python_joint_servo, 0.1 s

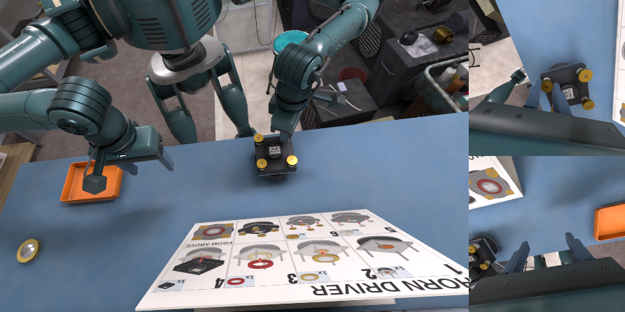R joints 104 47 -92 108 -78 96 -99, 428 -190 164, -1 0 -100, -34 -94 1, 72. L joints 81 35 -76 101 84 -100 104, 455 131 93, 0 0 -100, 63 -77 0, 22. Torso joints 373. Base. Camera 705 -56 587, -45 8 -89, 41 90 -13
right.servo_j([1.810, 0.820, -1.598, 1.883, -1.360, 1.670, -1.725])
right.gripper.move(0.072)
left.servo_j([1.413, 0.611, -1.328, 1.771, 1.473, -1.745, 1.820])
left.gripper.move(0.022)
torso.move(0.373)
base.move(0.000, 0.000, 0.000)

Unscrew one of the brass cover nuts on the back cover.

right.servo_j([1.812, 0.819, -1.597, 1.881, -1.358, 1.672, -1.726])
left.servo_j([1.410, 0.610, -1.321, 1.767, 1.471, -1.750, 2.313])
left.gripper.move(0.014)
torso.move(0.372)
